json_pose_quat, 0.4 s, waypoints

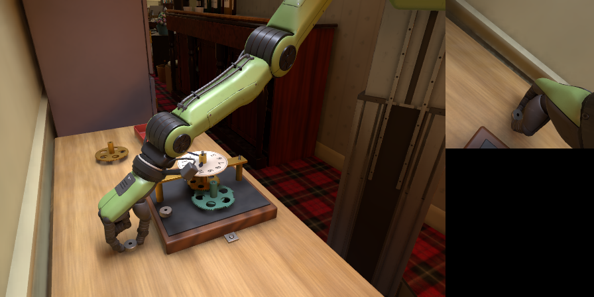R 652 -294 15, 0 0 -100, 95 -30 0, 11, tips 15 28 124, 16 62 125, 7 45 62, -10 43 55. Base. Camera 869 114 430, -69 -57 -44, -64 77 1
{"arm": {"position": [0.652, -0.294, 0.015], "rotation": [0.001, -0.807, -0.590, -0.001], "gripper": 0.011, "thumb": [0.015, 0.028, 0.124], "index": [0.016, 0.062, 0.125], "middle": [0.007, 0.045, 0.062], "ring": [-0.010, 0.043, 0.055]}, "base": [0.000, 0.000, 0.000]}

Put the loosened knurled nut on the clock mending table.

{"arm": {"rotation": [0.000, -0.808, -0.589, 0.001], "gripper": 0.018, "thumb": [0.015, 0.022, 0.124], "index": [0.015, 0.068, 0.125]}}
